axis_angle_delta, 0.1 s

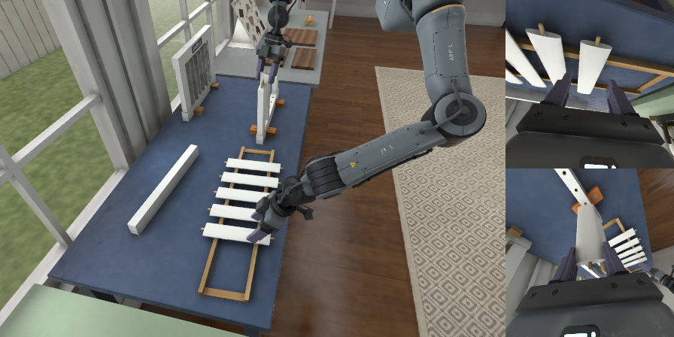R 446 76 250, 15 31 -94, -90 44 0, 47. L 377 621 69, 53 2 -85, -3 100 0, 66. Base. Camera 286 1113 767, 14 -71 -68, -98 -20 0

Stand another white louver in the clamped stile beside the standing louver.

right position: 0.0 0.0 -0.9; rotation: 0.60 -0.61 -0.52 0.1; gripper: 3.7
left position: 1.7 -0.1 -2.8; rotation: 0.86 0.02 -0.52 0.1
base: 0.0 0.0 0.0
